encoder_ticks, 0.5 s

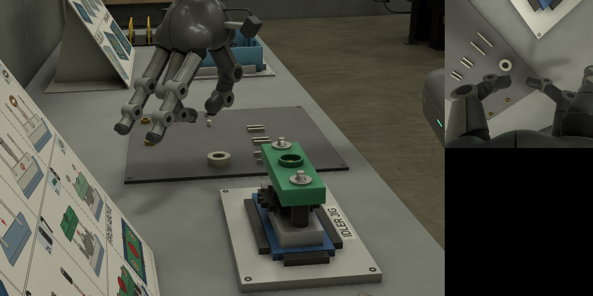R joints -6 15 11 113 -20 61 -55, 515 130 955, 0 1 -100, 54 84 0, 26, tips 0 -26 158, 30 124 157, 0 23 160, -30 124 157. Torso joints 695. Camera 372 994 1231, 12 -93 -35, -99 -12 -2
1978,2224,2172,3334,1826,2738,1423,26,0,-26,158,30,124,157,0,23,160,-30,124,157,695

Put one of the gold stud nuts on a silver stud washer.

2094,2345,2176,3216,1792,2740,1081,26,0,-26,158,30,124,157,0,23,160,-30,125,157,695
